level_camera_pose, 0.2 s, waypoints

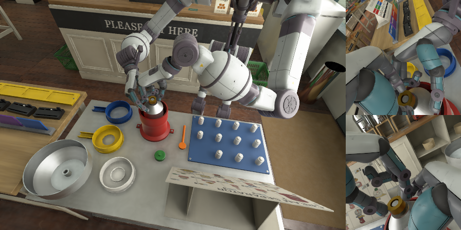R -77 527 509, 75 50 -42, -49 0 -87, 47, tips 22 12 153, 21 104 155, 9 54 93. L -71 493 500, -1 100 0, 99 1 13, 16, tips 22 -32 153, 23 -81 155, 9 -55 79. Camera 712, 2 77 64, 100 -3 0
R481632377575550458451500413047t500500500i500500500m500500500 L482623375499600500599501513016t500500500i500500500m500500500

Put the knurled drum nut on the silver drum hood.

L482623375499600500599501513001t501491498i501509498
